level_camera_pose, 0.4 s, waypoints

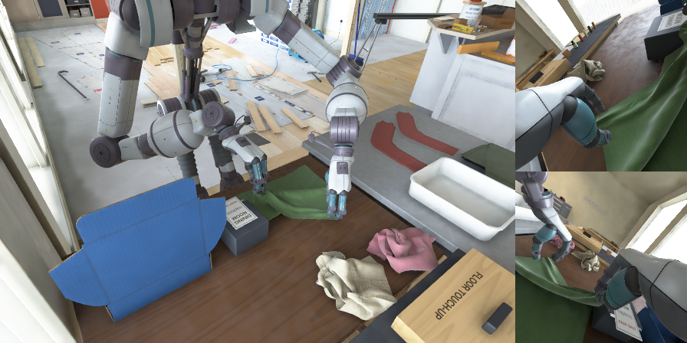R 19 623 727, 23 92 -32, 53 -39 -75, 0, tips 21 50 152, 30 63 154, 5 62 153. L 258 704 731, 0 100 0, 3 0 100, 45, tips 21 -26 153, 30 -91 155, 6 -90 154. Base. Camera 736, 2 61 79, 100 -3 0
R505656432523592468553461425000t500500500i500500500m500500500 L565676433500600500503500600045t500500500i500500500m500500500 B500500500

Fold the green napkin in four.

Rt505531485i498478489m501491495 L564679433i500500499
